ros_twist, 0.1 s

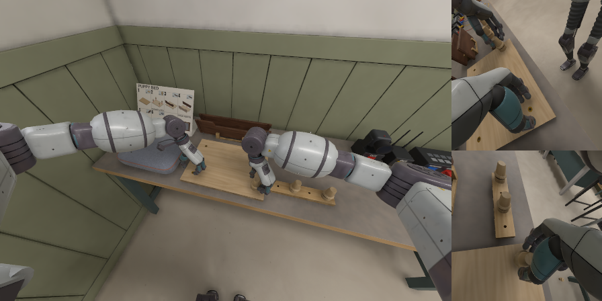R 523 -110 898, 22 20 -96, -71 -64 -29, 45, tips 21 25 153, 34 91 154, 9 91 155. L 577 229 891, 4 30 -95, 19 94 30, 45, tips 21 -26 153, 33 -90 155, 9 -91 155. Base. Head 5 47. Camera 133 7 1528, 67 6 -74, 9 -100 0

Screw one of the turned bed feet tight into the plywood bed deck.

right_twist: {linear: {x: 0.001, y: -0.006, z: 0.001}, angular: {x: -0.02, y: 0.01, z: 1.69}}
right_gripper: {position: 0.045}
right_thumb: {thumb_x: 0.000, thumb_y: 0.000, thumb_z: 0.000}
right_index: {index_x: 0.000, index_y: 0.000, index_z: 0.000}
right_middle: {middle_x: 0.000, middle_y: 0.000, middle_z: 0.000}
left_twist: {linear: {x: 0.006, y: 0.003, z: -0.001}, angular: {x: 0.05, y: 0.00, z: 1.65}}
left_gripper: {position: 0.045}
left_thumb: {thumb_x: 0.000, thumb_y: 0.000, thumb_z: 0.000}
left_index: {index_x: 0.000, index_y: 0.000, index_z: 0.000}
left_middle: {middle_x: 0.000, middle_y: 0.000, middle_z: 0.000}
cmd_vel: {linear: {x: 0.000, y: 0.000}, angular: {z: 0.00}}
head: {pan: 0.00, tilt: 0.00}
